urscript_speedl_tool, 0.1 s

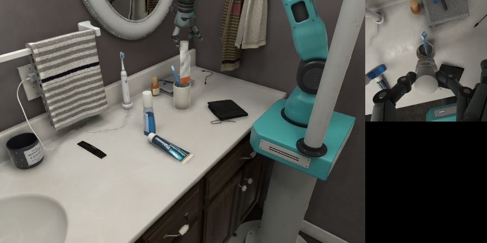R 0 352 1107, -8 99 12, 76 -2 65, 27, tips 0 -22 122, 19 79 114, 0 20 123, -19 80 114. Camera 635, 0 54 84, 100 0 0

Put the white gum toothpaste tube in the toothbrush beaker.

speedl(in_tool([-0.010, -0.004, 0.090, -0.02, 0.17, 0.00]), a=5)
rq_move(225)
set_thumb([0.000, 0.000, 0.000])
set_index([0.000, 0.000, 0.000])
set_middle([0.000, 0.000, 0.000])
set_ring([0.000, 0.000, 0.000])
